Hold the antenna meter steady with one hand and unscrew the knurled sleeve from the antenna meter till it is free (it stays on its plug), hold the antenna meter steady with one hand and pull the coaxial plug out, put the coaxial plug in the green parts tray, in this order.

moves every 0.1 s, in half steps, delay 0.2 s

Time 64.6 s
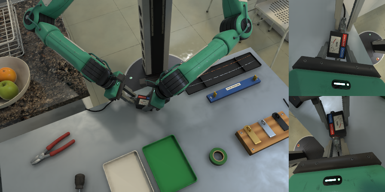C558 R479711378562578496478512403024e380664450 L490713373451586512524500597050e584667432

R502496502549498489500
R501496504523498495500
R501496504508500499500
hold
hold
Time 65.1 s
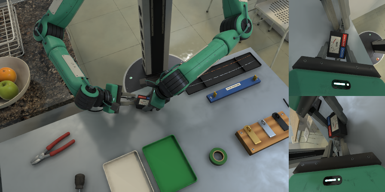C558 R479711378571563533483560422024e390670439 L490713373451586512524500597050e584667433

R502500502498500500476
hold
R501498504
hold
R500498502496500503500
R501498504478500505500
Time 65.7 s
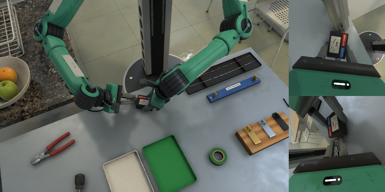C558 R479711378571563532483560422017e390670439 L490713373451586512524500597050e584667433

R503500504457500510500
R501500504437502515500
R501502504424502517500e454476549
R501502504418500517500
R500502502420500519500
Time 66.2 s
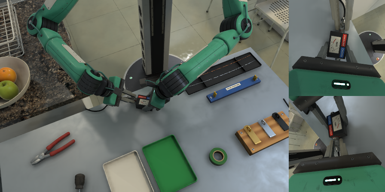C558 R479711378564576506478526406017e384666444 L490713373451586513525500597050e584667433

R500502502422500519500e485510565
R501500504426498516500
R501498504443498514500
R501498504465498509510
R502498502482500504507
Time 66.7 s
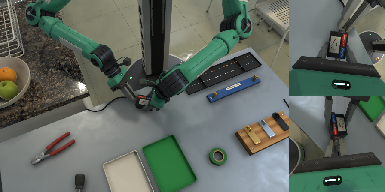C558 R479711378551569450480453414017e378666462 L490713373451587512525500597050e584667432

hold
hold
R500500502506498499500
R500500502531498494500
R502500502557500488500
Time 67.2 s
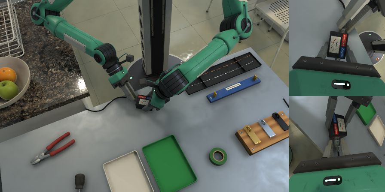C558 R479711378550565442481443420024e380670468 L490713373451586512524500597050e584667433

R500500500572500484500e499466419
R500498500580500483500e524506440
R500496502588500482500
R503496504598498478500e557536433
R502494502592498479500
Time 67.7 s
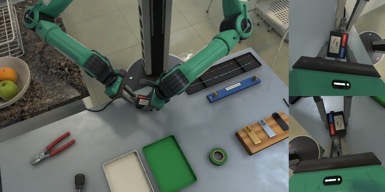C558 R479711378560579486477501403024e379665453 L490713373451586512524500597050e584667432

R504494501570498482500
R502496502543498490476
hold
R501496504504500499500
hold
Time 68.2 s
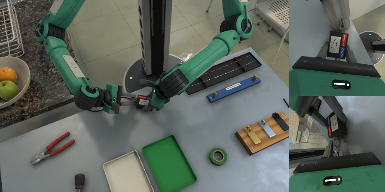C558 R479711377571562534483561423024e391672439 L490713373451586512524500597050e584667432

hold
R502498502
hold
hold
R502498502490500503500
R502498502471500506500
